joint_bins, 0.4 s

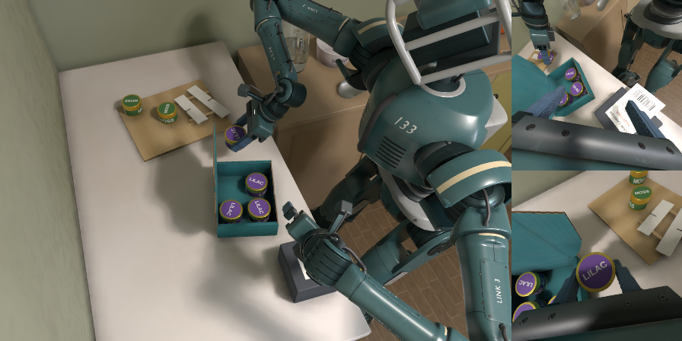R joints 103 49 -112 140 49 -87 -72, 410 -192 103, 61 -15 -78, -22 -97 1, 58. L joints 78 69 -71 122 -53 71 -100, 337 146 174, -19 -69 -70, -57 66 -49, 110. Torso joints 383. Base. Camera 589 530 961, -19 -56 -80, -96 27 4

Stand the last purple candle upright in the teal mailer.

116 68 141 97 129 113 152 106 128 128 128 128 128 128 129 255 128 128 128 128
